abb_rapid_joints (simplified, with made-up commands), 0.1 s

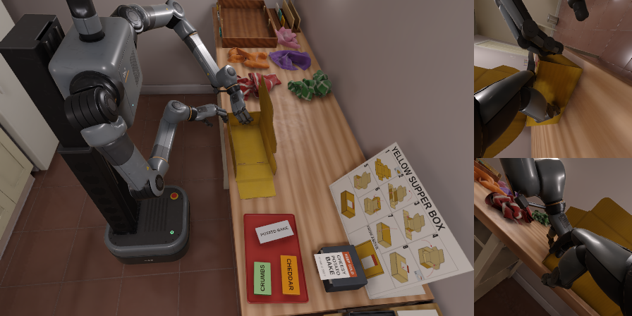R joints 17 17 -80 102 -46 -68 83, 405 133 871, 46 14 -88, 84 26 48, 47, tips 17 15 124, 26 78 125, 6 79 125, -16 80 121. L joints 44 70 -85 99 -11 11 25, 545 153 853, 58 -13 -81, 9 99 -9, 6, tips 17 -36 123, 25 -59 124, 6 -58 124, -14 -61 120. Torso joints 709. Base. Camera 368 -780 1743, 10 62 -78, 99 -8 6
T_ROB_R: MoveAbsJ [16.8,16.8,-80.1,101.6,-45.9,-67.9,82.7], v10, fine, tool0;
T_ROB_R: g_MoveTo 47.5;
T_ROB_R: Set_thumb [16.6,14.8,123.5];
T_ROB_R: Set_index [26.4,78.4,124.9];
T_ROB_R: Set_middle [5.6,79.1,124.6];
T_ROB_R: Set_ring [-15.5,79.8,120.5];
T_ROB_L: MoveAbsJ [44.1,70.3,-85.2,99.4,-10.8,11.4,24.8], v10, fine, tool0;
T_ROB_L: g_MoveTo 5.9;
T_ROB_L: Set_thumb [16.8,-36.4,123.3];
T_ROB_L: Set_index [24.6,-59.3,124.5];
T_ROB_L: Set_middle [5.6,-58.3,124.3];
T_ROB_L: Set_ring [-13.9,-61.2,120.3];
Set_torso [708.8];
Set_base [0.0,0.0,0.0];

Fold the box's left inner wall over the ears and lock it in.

T_ROB_R: MoveAbsJ [15.7,19.6,-79.8,106.8,-45.7,-69.0,80.7], v300, fine, tool0;
T_ROB_R: Set_thumb [16.7,14.9,123.5];
T_ROB_R: Set_index [26.7,78.3,124.9];
T_ROB_R: Set_middle [5.6,78.6,124.6];
T_ROB_R: Set_ring [-15.7,80.2,120.6];
T_ROB_L: MoveAbsJ [44.1,70.3,-85.3,99.5,-10.9,11.2,24.8], v10, fine, tool0;
T_ROB_L: g_MoveTo 0.0;
T_ROB_L: Set_thumb [18.3,-47.4,119.3];
T_ROB_L: Set_index [24.1,-52.8,122.0];
T_ROB_L: Set_middle [5.6,-54.3,122.8];
T_ROB_L: Set_ring [-13.8,-61.3,120.2];
